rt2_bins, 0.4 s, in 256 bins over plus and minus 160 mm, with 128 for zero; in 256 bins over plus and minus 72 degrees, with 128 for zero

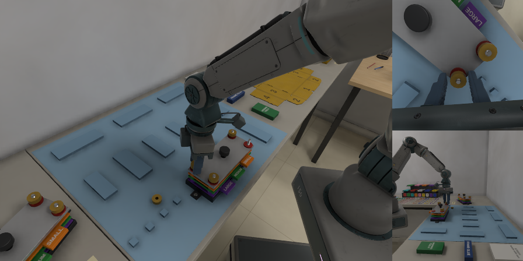R 476 -60 86, 0 0 -100, -24 97 0, 34. Base. Camera 483 361 543, 0 -77 -63, -99 -8 9

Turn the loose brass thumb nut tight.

0 128 128 128 128 129 220 176 128 128 128
